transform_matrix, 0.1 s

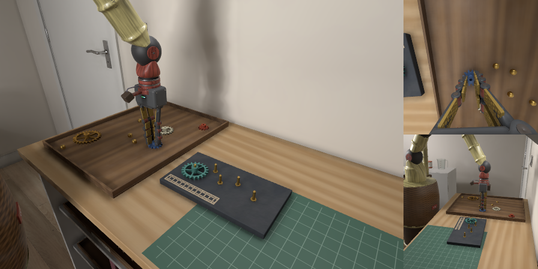R 601 34 874, -1 0 -100, -29 96 0, 17. Camera 316 -639 1277, 51 72 -48, 82 -57 0
matrix: -0.958 -0.288 -0.008 0.601 -0.288 0.958 -0.001 0.034 0.008 0.001 -1.000 0.874; gripper: 0.017

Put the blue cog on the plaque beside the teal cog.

matrix: -0.958 -0.288 -0.007 0.601 -0.288 0.958 0.000 0.033 0.006 0.002 -1.000 0.876; gripper: 0.000
